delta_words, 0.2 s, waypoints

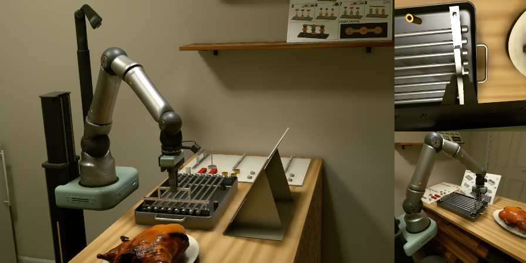R -102 561 1586, 0 100 0, -28 0 -96, 9. Base. Camera 690, -1 23 97, 100 4 0

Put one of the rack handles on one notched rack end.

R left 1 tipaway 0 close 9 B500500500
